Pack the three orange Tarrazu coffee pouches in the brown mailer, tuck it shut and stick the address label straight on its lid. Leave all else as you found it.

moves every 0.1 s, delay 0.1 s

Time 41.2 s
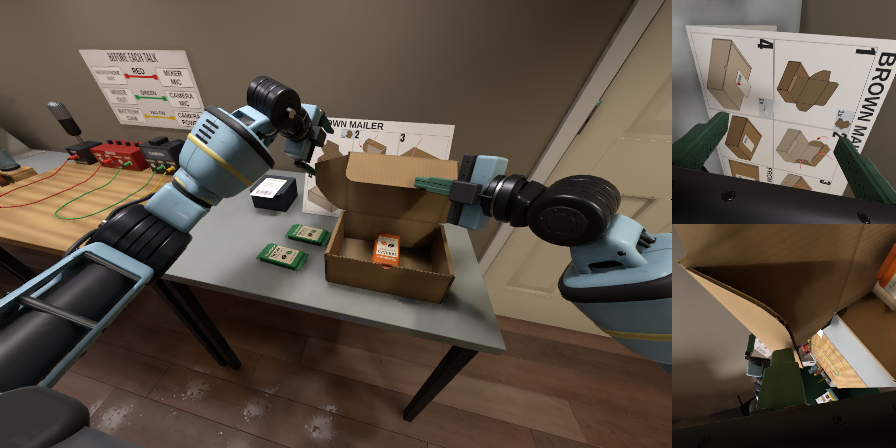C539 R543554350442527577491592461000e613577254 L492558397534567566531426560108e429559310

R498479492
R499470493e503483507
R500462497e501476511
R505458502499501499500e499471513
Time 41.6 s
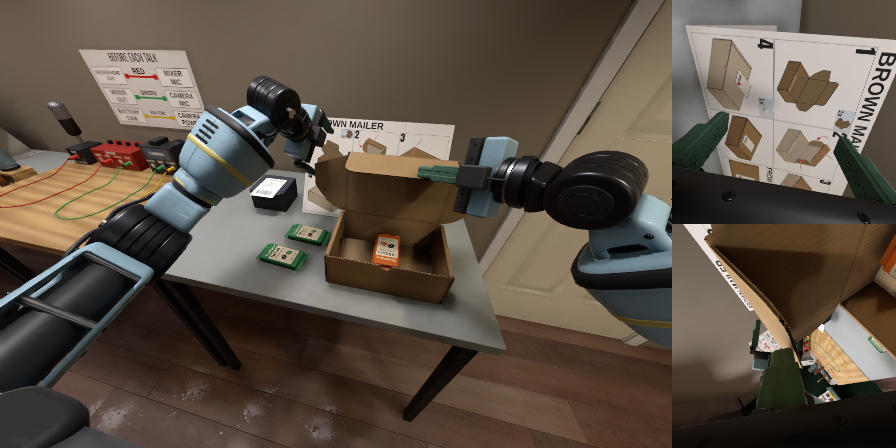C539 R542546347442527577491591461000e613573255 L492557397534567566531426560108e429559310

R520465504496503496500
R536477505493506493500
R547491506491508491500
R551503507491509490500
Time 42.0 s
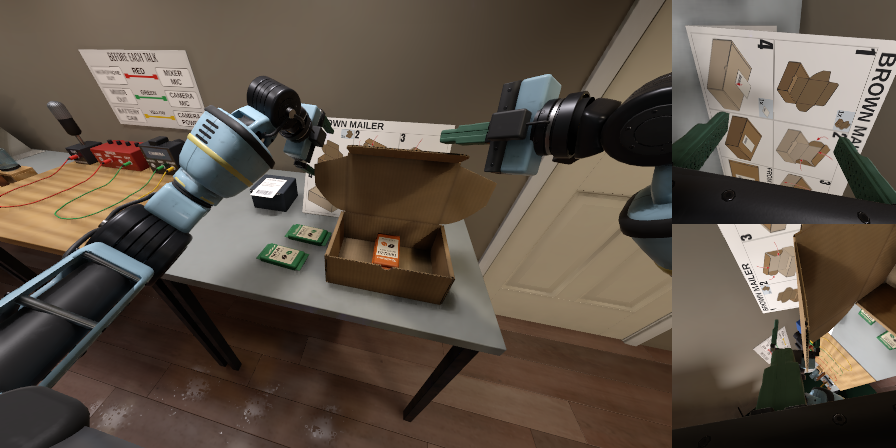C539 R553531349450537578495589454000e616558258 L492558397534567566531426560108e429559310

R553511510491511489500
R551514512490512489500
R550516514491513489500e505484497
R547520517492513488540
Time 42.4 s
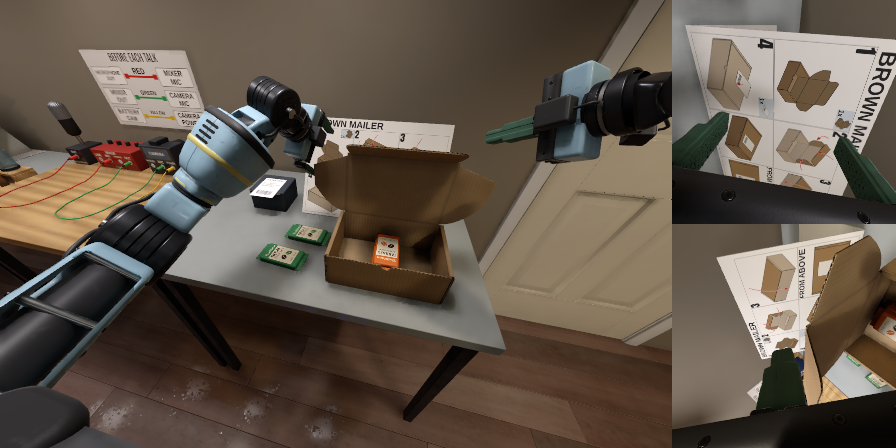C539 R576535353470555578499582442000e619551256 L492558397534567566531426560108e429559310

R541525522493512489540
R531529527495510491540
R518534531497508493540
R505534531498506494540
